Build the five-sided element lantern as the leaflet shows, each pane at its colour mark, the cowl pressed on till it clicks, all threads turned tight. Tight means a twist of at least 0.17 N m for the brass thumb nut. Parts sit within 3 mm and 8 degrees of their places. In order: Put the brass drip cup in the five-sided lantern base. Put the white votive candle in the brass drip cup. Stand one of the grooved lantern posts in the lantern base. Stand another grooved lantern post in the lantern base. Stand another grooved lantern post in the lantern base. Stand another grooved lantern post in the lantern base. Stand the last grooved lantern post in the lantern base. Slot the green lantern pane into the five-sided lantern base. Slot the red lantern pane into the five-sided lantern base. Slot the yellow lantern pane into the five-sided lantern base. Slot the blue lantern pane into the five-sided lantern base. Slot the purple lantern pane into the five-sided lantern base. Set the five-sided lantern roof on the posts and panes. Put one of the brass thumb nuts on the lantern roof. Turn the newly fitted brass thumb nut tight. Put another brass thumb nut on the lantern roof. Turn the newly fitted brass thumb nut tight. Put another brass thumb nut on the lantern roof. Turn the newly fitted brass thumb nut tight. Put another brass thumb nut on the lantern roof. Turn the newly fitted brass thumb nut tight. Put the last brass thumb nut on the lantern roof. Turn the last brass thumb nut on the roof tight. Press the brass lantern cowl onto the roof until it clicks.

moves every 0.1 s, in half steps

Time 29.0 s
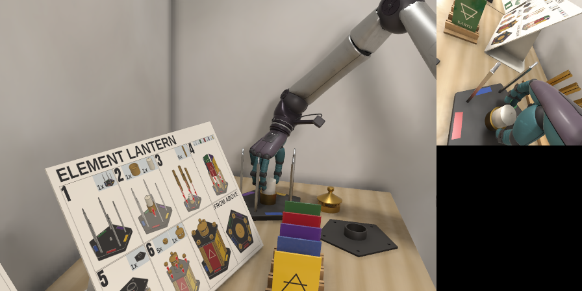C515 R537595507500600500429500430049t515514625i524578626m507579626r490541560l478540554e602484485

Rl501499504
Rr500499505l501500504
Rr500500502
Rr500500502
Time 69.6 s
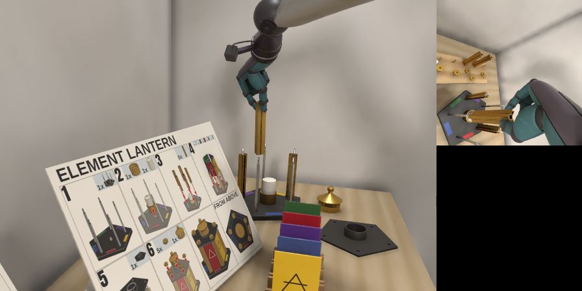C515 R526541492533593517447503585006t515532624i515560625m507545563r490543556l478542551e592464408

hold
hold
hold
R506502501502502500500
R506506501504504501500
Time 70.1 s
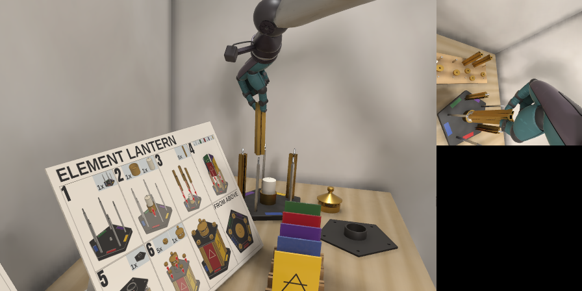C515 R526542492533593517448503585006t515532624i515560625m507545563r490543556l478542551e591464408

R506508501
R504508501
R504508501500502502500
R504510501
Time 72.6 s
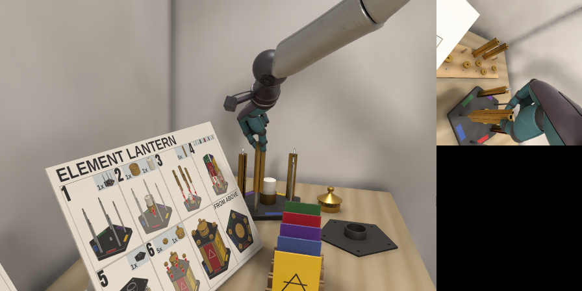C515 R527568492533593518449502586006t515532624i516560625m507545563r490543556l478542551e579474405

R502572500
R504560501
R504542501
R502522500
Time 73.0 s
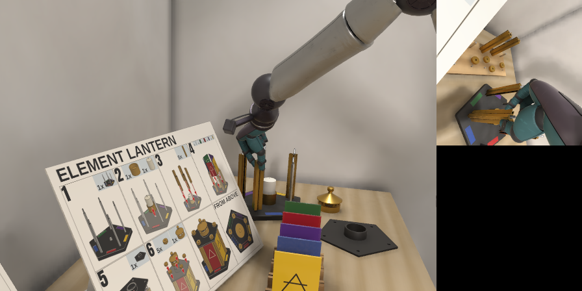C515 R527578492533593518449502586006t515532624i515560625m507545563r490543556l478542551e573479405

R502508500
hold
hold
Rt502515495i503484494
Rt501500500i500499500
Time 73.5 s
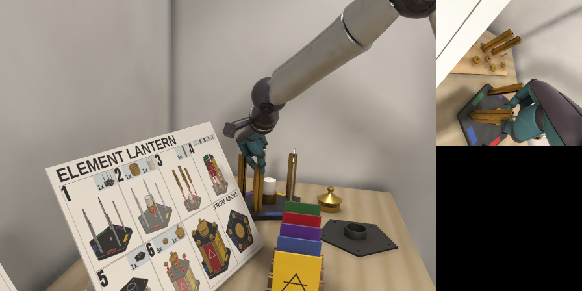C515 R527580492533593518449502586006t515531624i515561625m507545563r490543556l478542551e573480405

Rt500498500i500502500
Rt500496500i499504500
Rt500494500i499507500m500500502r500499502l500499501
Rt500494500i500507499m500499505r500496504l500500503
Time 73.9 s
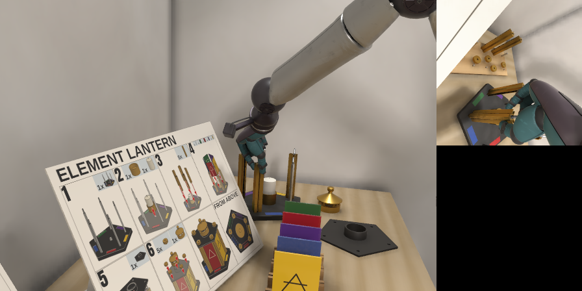C515 R527580492533593518449502586013t515527624i515566626m507545564r490543556l478542551e573480405

Rt500497500i500503499m500499504r500499505l500499503
Ri500501500m500499506r500499503l501498506
Rt500501500m500500505r500501504
Rm500500505l500500503
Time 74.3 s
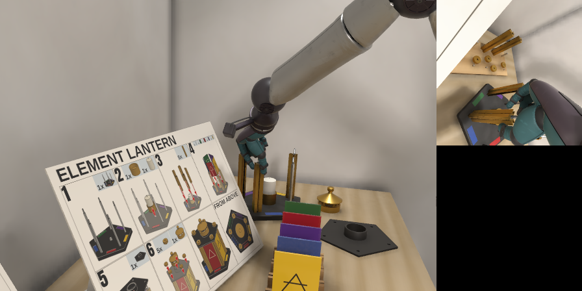C515 R527580492533593518449502586017t515524624i515570625m507543570r490541562l479539557e573480405

Ri500499500m500500504r499500503l500500502
Rm499500504
Rm499501504r500500502
Rr500500501
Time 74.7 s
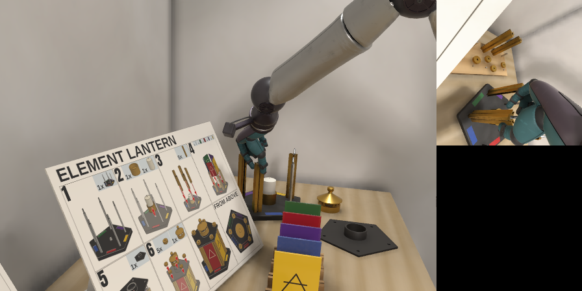C515 R527580492533593518449502586017t515525624i515569626m506544575r490541565l478539559e573480405

R504496501m500500503r500499501
R504468501r500499501
R499436504500500502500m500500501
R479416517497506508500m500500499
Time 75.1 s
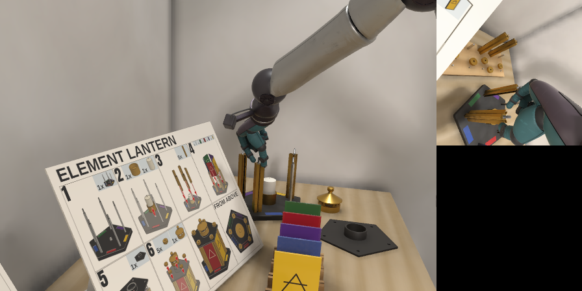C515 R527574492533593517449502586017t515525624i515569626m506544577r490540566l478539559e575477405

R452418533494514515500m500500498
R418446556491522521500
R391474572488524526500
R376500581487526528500
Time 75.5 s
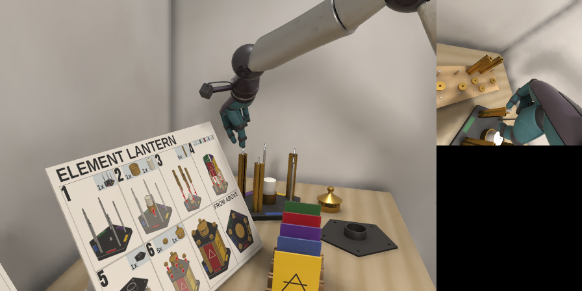C515 R512565501522597508460501592016t515525624i515569625m506544575r490540566l478539559e573477414

R373510585489526529500
R376516581491524529500
R383516576494524527500
R401514563496520526500
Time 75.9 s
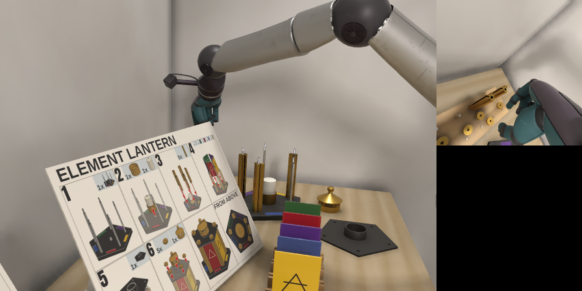C515 R489568515508600501475501597016t515525624i515569625m506544575r490540566l478539559e561491429

R423510549497516520500
R455506529
R480502513
R495500503
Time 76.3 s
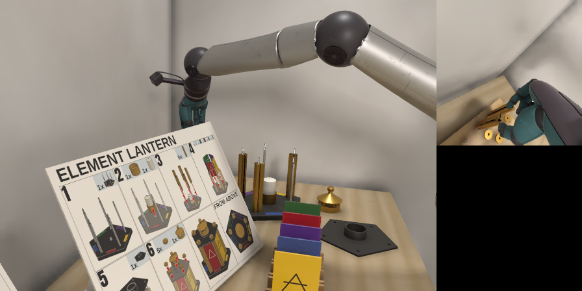C515 R481569520501600500480501598016t515525624i515569625m506544575r490540566l478539559e557500438

R500500500502500502500
hold
hold
R502498498
R504510499
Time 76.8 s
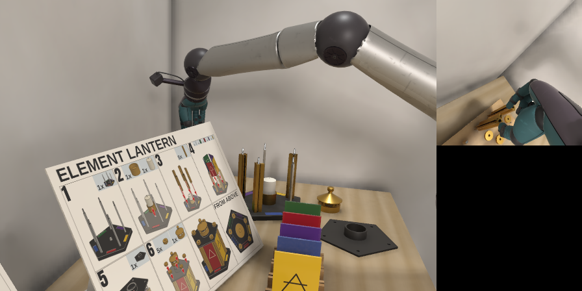C515 R481569520500600500480500598016t515525624i515569625m506544575r490540566l478539559e556501438

R506530499500498500500
R506548499500496500500
R504554499
R504544499
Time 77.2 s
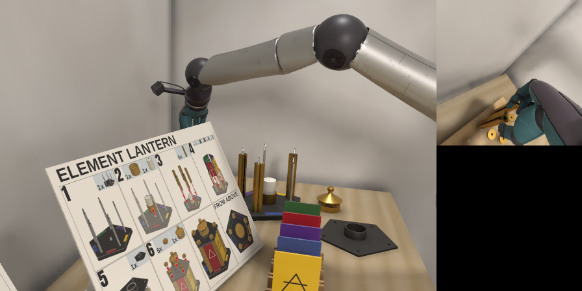C515 R481576520500600500478500598016t515525624i515569625m506544575r490540566l478539559e556502437

hold
R502510500
hold
Rt500504500i500495500
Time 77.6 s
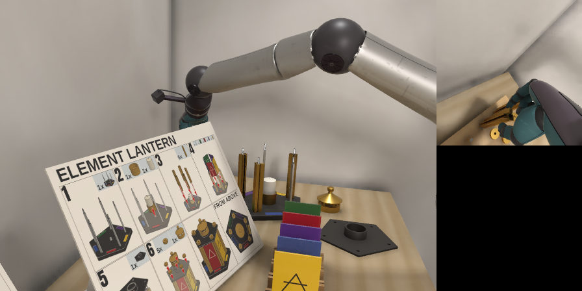C515 R481580520500600500478500598016t515525624i515569625m506544575r490540566l478539559e555504437

hold
Rt500504500i500494500
Rt500503500i500494500
Rt500503500i501494500
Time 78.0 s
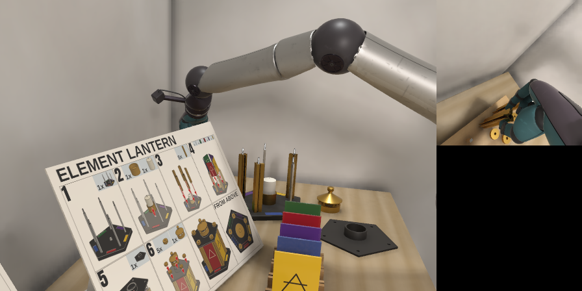C515 R481580520500600500478500598009t515529624i515563626m506543575r490540566l478539559e555504437

Rt501504499i501494498m500500499
Rt502516495i503484494m500500497r500500498l501500498
Rt503527490i504475488r500500497
Rt503530488i505472487m500500497r500500497l501500497
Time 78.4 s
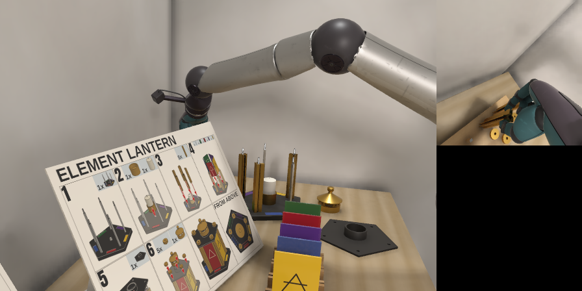C515 R481580520500600500478500598007t515530624i516560625m506544573r490540565l479539558e555504437

Rm500500497r500500497
Rt505529488m500500497r500500497l501500498
Rm500500497r500500497l500500498
Ri505472487m500500497r500500497l500500498
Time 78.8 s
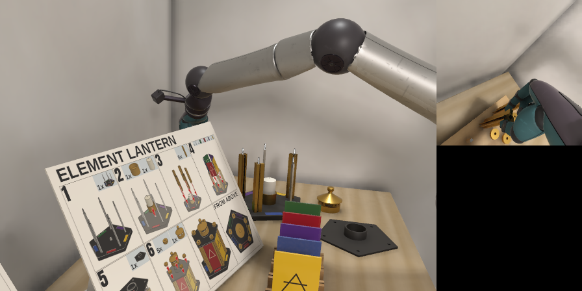C515 R481580520500600500478500598006t515531624i516560625m506544569r490540561l479540555e555504437

hold
Rm500500497r500501497l500501498
hold
R502482500m500500497l500501498
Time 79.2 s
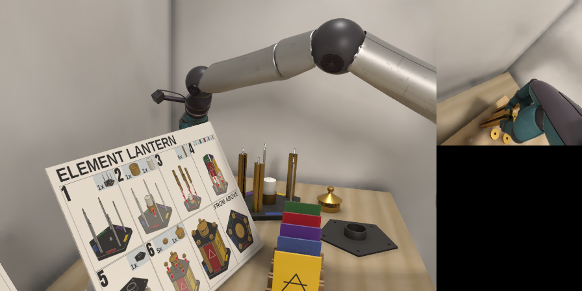C515 R481580520500600500478500598006t515531624i516560625m506544565r490541557l478540552e555504437

R502458500
R502434500500496500500m500501498r500501499l500501499
R504420501500488500500
R510416500498470500500
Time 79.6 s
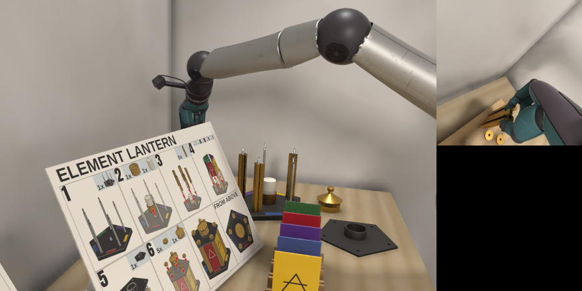C515 R481569520500600500474500597006t515531624i516560625m506545563r490541556l478542551e557499437

R524414502498444500500r499502499
R542420505498420500500
R562426508500408502500
R578438508500402502500
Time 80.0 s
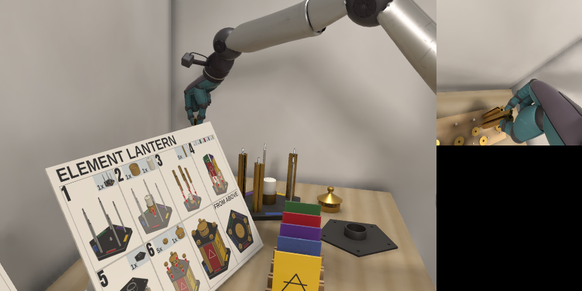C515 R489556521501600499434501575006t515531624i516560625m506545563r490543556l478542551e570482444

R592446509500400502500
R604452508500400502500
R610456509500400502500
R614460510500398502500e608484584
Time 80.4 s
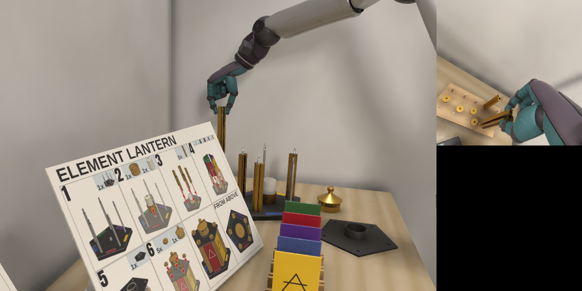C515 R506549523501600501403501525006t515531624i516560625m506545563r490543556l478542551e594470461

R614462510498398502500e587500575
R614464510498400502500e568512568
R610466511498404502500
R600472510496416501500
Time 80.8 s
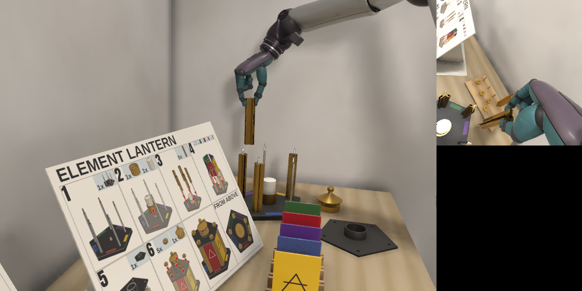C515 R525543525500600502406501467006t515531624i516560625m506545563r490543556l478542551e607470472

R584476507496430499500
R560484504496452499500
R532492501498472500500
R514496498
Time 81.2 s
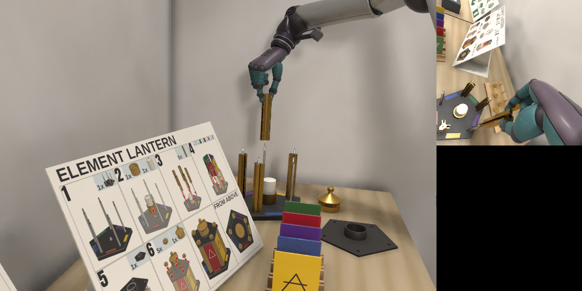C515 R534541526500600501418500443006t515531624i516560625m506545563r490543556l478542551e611473478

hold
R503498496498500498500
hold
hold
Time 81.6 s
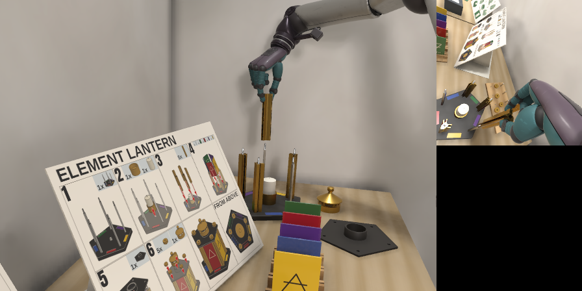C515 R534541526500600500418500442006t515531624i516560625m506545563r490543556l478542551e611474478

hold
R502500498500504500500
R502504498500506502500t505529488
R503506496500508502500
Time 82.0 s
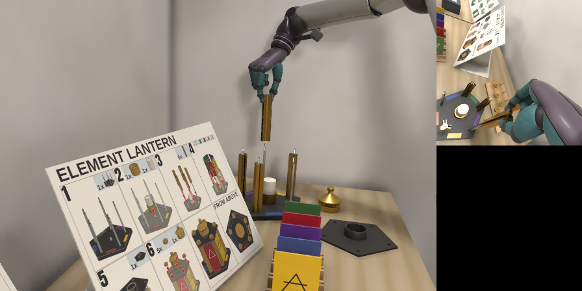C515 R534541526500600500417500444006t516531624i516560625m506545563r490543556l478542551e611474478

R503506496500508502500
R503504496
R503506496
R502506498
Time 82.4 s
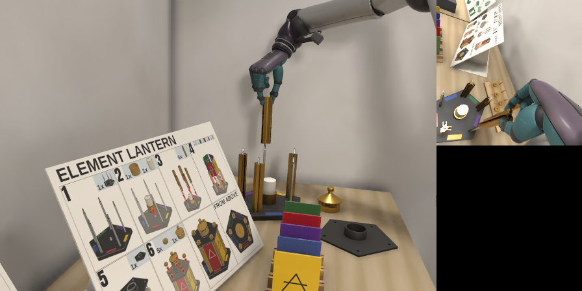C515 R535543525500600499415499447006t517531624i516560625m506545563r490543556l478542551e612473478

R502508498
R502508498
R503510496
R503510496
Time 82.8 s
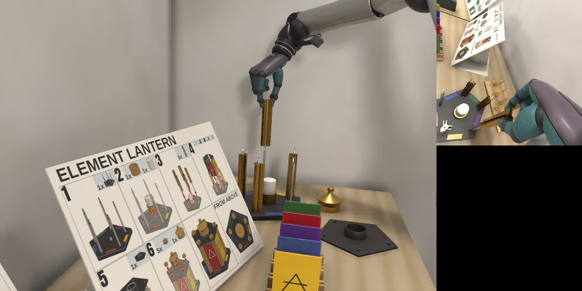C515 R535545526499600500415499447006t517531624i516560625m506545563r490543556l478542551e612473478

R503512496
R503510496
R503510496
R503510496
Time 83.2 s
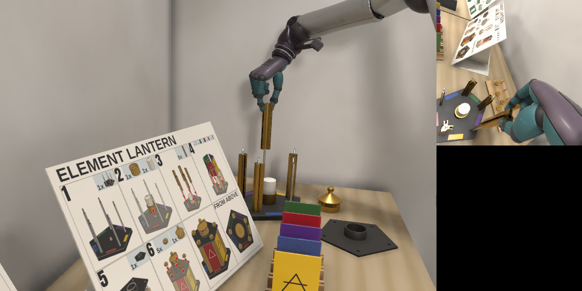C515 R535547525500600499415499447006t517531624i516560625m506545563r490543556l478542551e612473478

R503512496
R503512496
R503510496
R502506498
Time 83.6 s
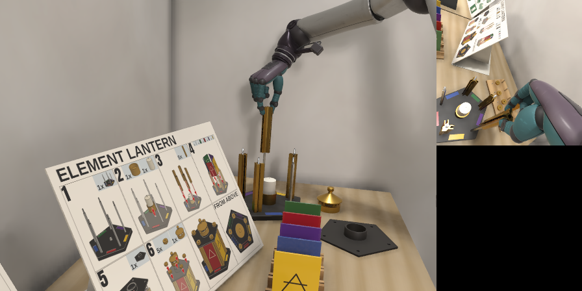C515 R535550525500600499416499446006t517531624i516560625m506545563r490543556l478542551e612474479

hold
hold
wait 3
R501496496
R501496494
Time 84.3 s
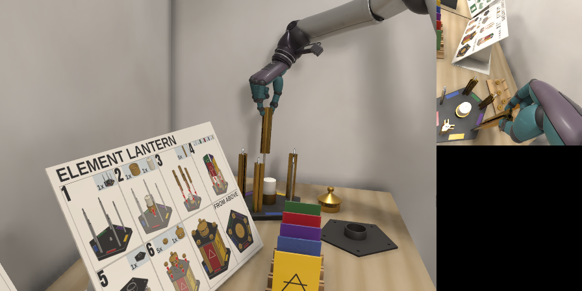C515 R535550525500600499415499447006t517531624i516560625m506545563r490543556l478542551e612474479

hold
hold
Rt502529488
hold
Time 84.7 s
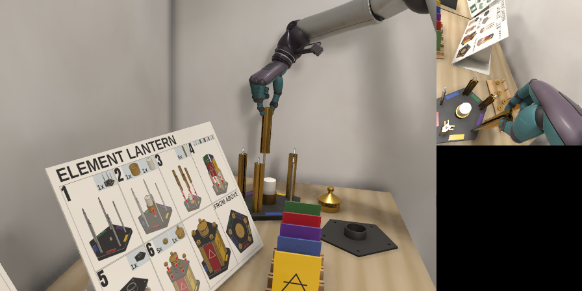C515 R535550525500600500415499447006t516531624i516560625m506545563r490543556l478542551e612474479

hold
R502522498
R502550500
R502572500500498500500
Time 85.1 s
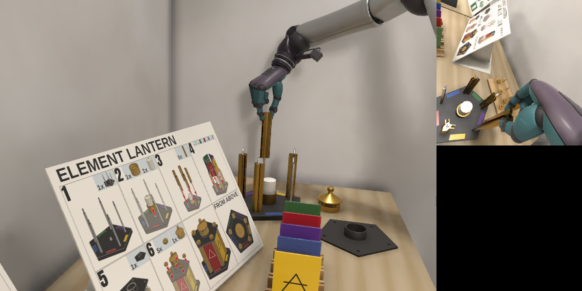C515 R535555525500600499416499447006t516531624i516560625m506545563r490543556l478542551e611475480

R502578500500496500500
R502578498
R502578498500496502500
R502576498500496502500
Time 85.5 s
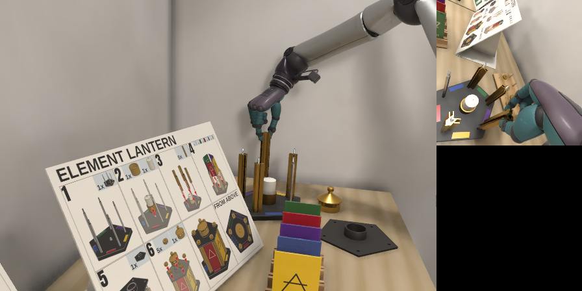C515 R535569525499600499417499444006t516531624i516560625m506545563r490543556l478542551e610480484

R502570498
R502558498
R502542498
R502522498502498500500
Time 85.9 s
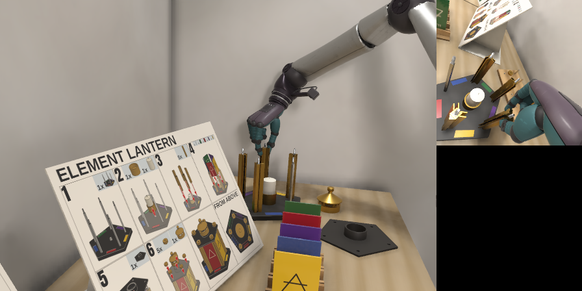C515 R535579525499600499417498444006t516531624i516560625m506545563r490543556l478542551e609484488

hold
hold
R502498498500500500500
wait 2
Rt501515495i502485494
Rt500499500i500499500
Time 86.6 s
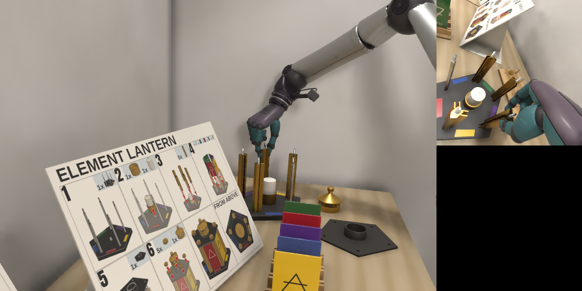C515 R535580525499600499418499443007t516531624i516561625m506545563r490543556l478542551e609485489

Rt500498500i500502500
Rt500496500i500503500
Rt500494500i500506500m500500502r500499502l500499501
Ri499507499m500497504r501497503l501497503
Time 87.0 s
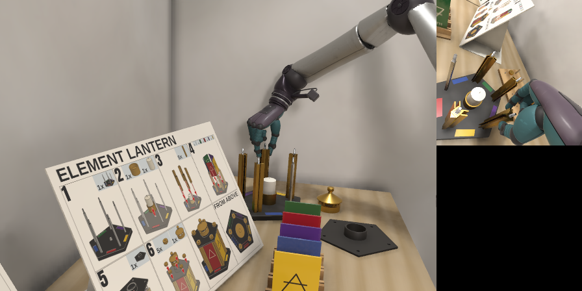C515 R535580525499600499418499443015t516526624i516566626m506545564r490542557l478541552e609485489

Rt499498501i499504500m500500505r500498506l500499504
R500498498m500500506r500499504l501499503
Rm500500506
Rm500500502r500500502l500500503
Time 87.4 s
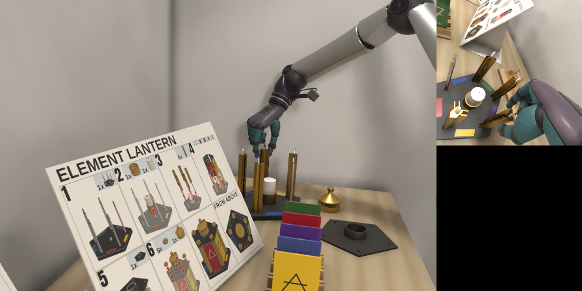C515 R535580525499600499418499443017t515525625i515570626m506543571r490540561l479539555e609485489

Rm500500502r500500502
Rm500500502r500500502l500500503
Rr500500502
Rm500500502r500500502
R502494498r500500502l501500501
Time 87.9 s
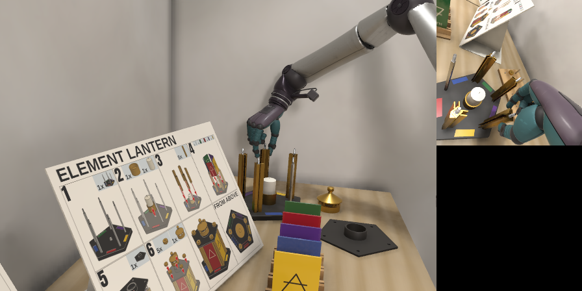C515 R535580525499600499418499443016t515525625i515569626m506543573r490540565l478539559e609485489

R502468498
R500438498500504500500
R492420499498518500500
R482420501496538497500
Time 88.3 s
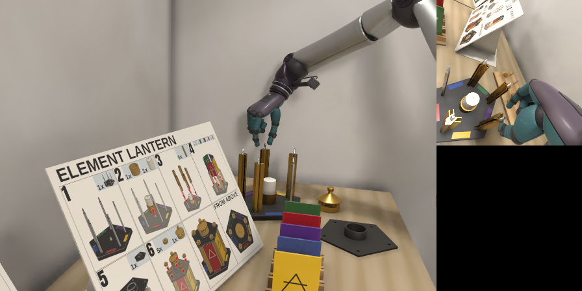C515 R534570525499600499414499448016t515525625i515569626m506543574r490540566l479539560e610481486

R459440504494562497500
R438460506492580497500
R420480509490590498500
R409490512490594498500
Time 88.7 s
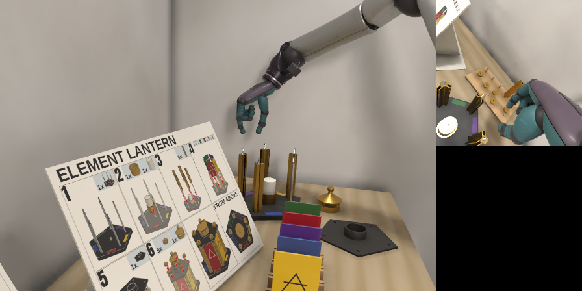C515 R525564527500600495401499486016t515525625i515569626m506543574r490540566l479539560e607475478

R405498513492596501500
R403498513491596503500
R402500515493596503500
R400502515493596505500
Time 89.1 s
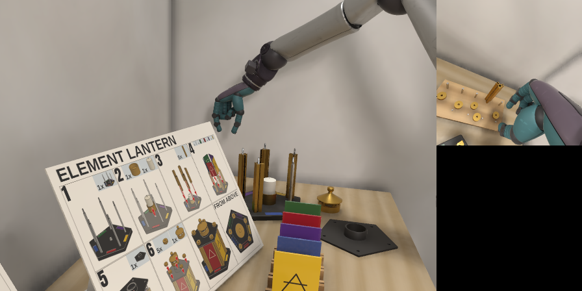C515 R506564529495599489412501548016t515525625i515569626m506543574r490540566l479539560e594475469

R403504513495596505500e370540402
R405506509495594507500e365562395
R416510507497590508500
R428514505499584508500
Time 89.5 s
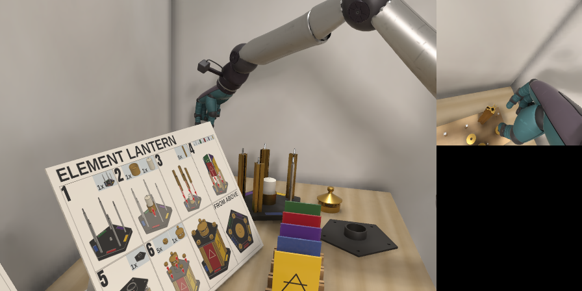C515 R492565531486598489446501584016t515525625i515569626m506543574r490540566l479539560e572484453

R449520502501570506500
R468522499501554504500
R486516500502532502500
hold
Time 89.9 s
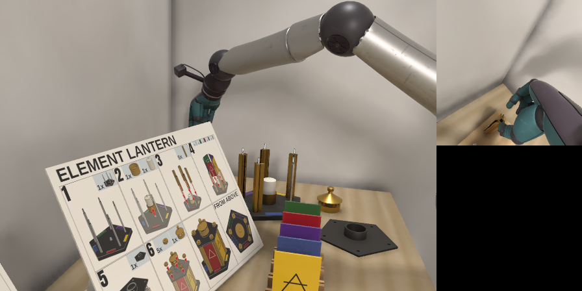C515 R484569532480598495479500598016t515525625i515569626m506543574r490540566l479539560e560496443

hold
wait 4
R502500500
R502500502
hold
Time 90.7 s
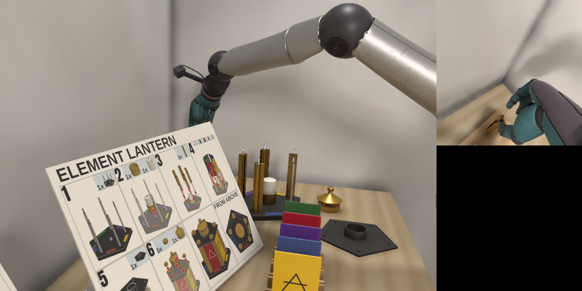C515 R484569532480598496480500598016t515525625i515569626m506543574r490540566l479539560e559497443

hold
hold
R504520499500498500500
R504542499
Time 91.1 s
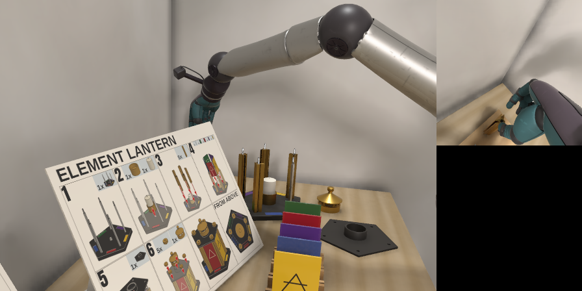C515 R484570532480598496479500598016t515525625i515569626m506543574r490540566l479539560e559497443

R504556499500498500500
R502554498
R502536498
hold
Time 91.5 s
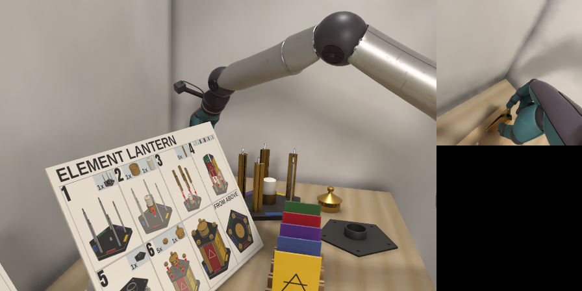C515 R484579532480598496479500598016t515525625i515569626m506543574r490540566l479539560e558500444

hold
R502500500t500507500i500494500
hold
Rt500506500i500494500
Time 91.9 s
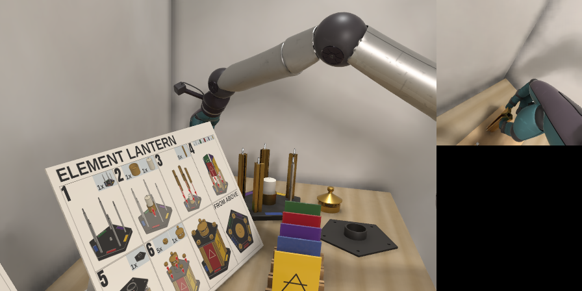C515 R484580532480598496479500598009t515530625i515565626m506543574r490540566l479539560e558501444

Rt500506500i500494500
Rt501507498i501493498
Rt502517494i503484494m500500498r500500498l500500498
Rt503526489i505475489m500500497r500500497
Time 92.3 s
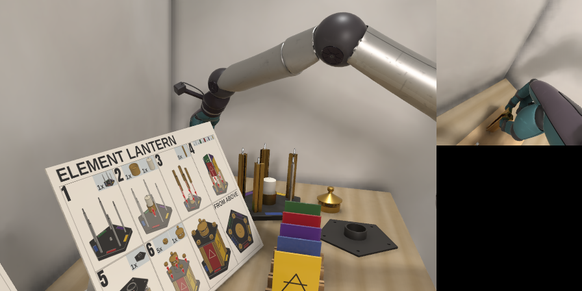C515 R484580532480598496479500598006t515532625i515562625m506543573r490540565l479539559e558501444

Rt503528488i505474488m500500497r500500497l501500497
Ri501473488m500500497r500500497
Rt505524491i499476490m500500497r500500497l501501498
Rt505517494i501483494m500500497r500500497l500500498
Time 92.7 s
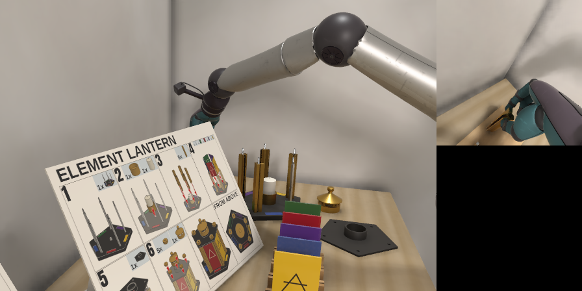C515 R484580532480598496479500598005t514533624i515562625m507543569r490540561l479540555e558501444

Rt505514496i502487496m500500497r500500497l500500498
Rm500500497l500500498
Rt502515496m500500497r500501497l500501498
Rt501515495m500500497l500501498
